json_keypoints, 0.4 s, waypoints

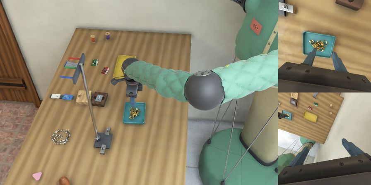R 408 -684 1508, 0 0 -100, 0 -100 0, 110. L 663 -205 936, 0 0 -100, -57 -82 0, 52. Camera 1059 727 2062, -28 -62 -73, -89 45 -3
{"right": {"points": [407.8, -684.3, 1628.2, 407.5, -619.3, 1508.2, 407.6, -749.3, 1508.2]}, "left": {"points": [663.2, -205.3, 1056.0, 642.7, -234.9, 936.0, 683.5, -175.5, 936.0]}}

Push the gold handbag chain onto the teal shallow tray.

{"right": {"points": [407.3, -684.0, 1628.3, 407.1, -619.2, 1508.2, 407.3, -749.2, 1508.4]}, "left": {"points": [663.4, -206.2, 1100.2, 642.7, -235.5, 980.2, 683.5, -176.2, 980.2]}}
